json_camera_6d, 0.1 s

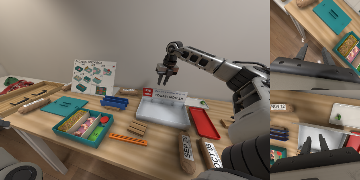R 170 -44 570, -11 76 64, 99 2 14, 27. L -520 134 333, -16 47 87, 96 -15 26, 49. Base. Camera 1290, 0 -87 -49
{"right": {"position": [0.170, -0.044, 0.570], "rotation": [-0.098, -0.649, 0.754, 0.989, 0.018, 0.144], "gripper": 0.027}, "left": {"position": [-0.520, 0.134, 0.333], "rotation": [-0.248, -0.869, 0.429, 0.955, -0.146, 0.257], "gripper": 0.049}, "base": [0.000, 0.000, 0.000]}

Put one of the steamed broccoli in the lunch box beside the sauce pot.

{"right": {"position": [0.220, -0.056, 0.592], "rotation": [0.017, -0.624, 0.781, 0.998, 0.058, 0.024], "gripper": 0.027}, "left": {"position": [-0.521, 0.134, 0.333], "rotation": [-0.248, -0.869, 0.429, 0.955, -0.146, 0.257], "gripper": 0.049}, "base": [0.000, 0.000, 0.000]}
